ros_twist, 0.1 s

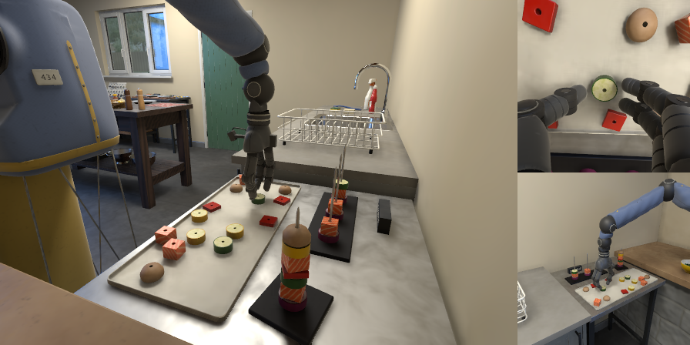R 741 6 48, -1 0 -100, 13 99 0, 45, tips 0 -34 177, 15 33 178, -15 33 178. Camera 917 -664 340, -24 91 -34, 97 25 1

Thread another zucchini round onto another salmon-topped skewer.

twist: {linear: {x: 0.004, y: -0.001, z: -0.054}, angular: {x: 0.00, y: 0.00, z: 0.00}}
gripper: {position: 0.045}
thumb: {thumb_x: 0.000, thumb_y: 0.000, thumb_z: 0.000}
index: {index_x: 0.000, index_y: 0.000, index_z: 0.000}
middle: {middle_x: 0.000, middle_y: 0.000, middle_z: 0.000}
